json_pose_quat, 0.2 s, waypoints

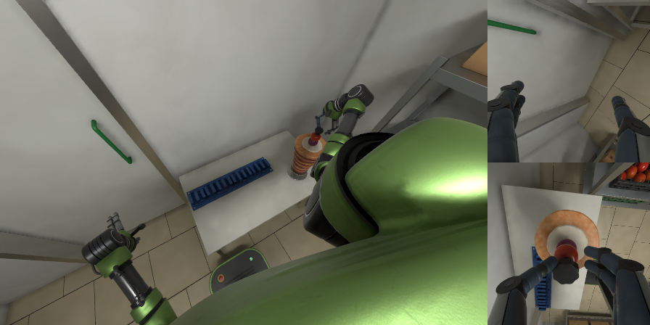R 462 -724 447, -1 1 -100, -98 -20 0, 39, tips 0 -26 144, 12 31 146, -12 31 146. L 478 334 332, 74 22 -64, -61 -17 -77, 126, tips 0 75 145, 12 -74 147, -12 -74 147. Base. Head -29 56. Camera 98 -36 1071, 49 -27 -83, -48 -88 0
{"right": {"position": [0.462, -0.724, 0.447], "rotation": [0.001, -0.773, 0.634, 0.004], "gripper": 0.039, "thumb": [0.000, -0.026, 0.144], "index": [0.012, 0.031, 0.146], "middle": [-0.012, 0.031, 0.146]}, "left": {"position": [0.478, 0.334, 0.332], "rotation": [0.342, -0.723, 0.544, -0.255], "gripper": 0.126, "thumb": [0.000, 0.075, 0.145], "index": [0.012, -0.074, 0.147], "middle": [-0.012, -0.074, 0.147]}, "base": [0.000, 0.000, 0.000], "head": [-0.499, 0.971]}

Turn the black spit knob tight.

{"right": {"position": [0.481, -0.705, 0.447], "rotation": [-0.001, -0.773, 0.634, 0.003], "gripper": 0.031, "thumb": [0.000, -0.020, 0.143], "middle": [-0.012, 0.030, 0.147]}, "left": {"position": [0.477, 0.334, 0.333]}, "base": [0.000, 0.000, -0.001]}
